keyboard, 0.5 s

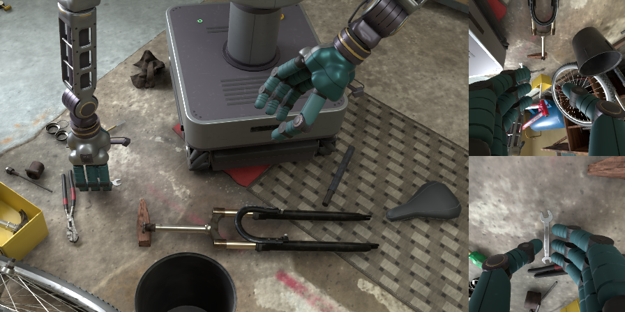R -360 1366 1038, 0 100 0, 8 0 -100, 18, tips 0 -24 231, 37 23 234, 0 22 234, -37 22 234. L 169 900 888, -56 81 -14, 9 -11 -99, 70, tips 0 50 232, 37 -48 235, 0 -48 235, -37 -47 234. Camera 1402, 5 76 65, 100 -7 0

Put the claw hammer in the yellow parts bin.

R> d1 f4 z3
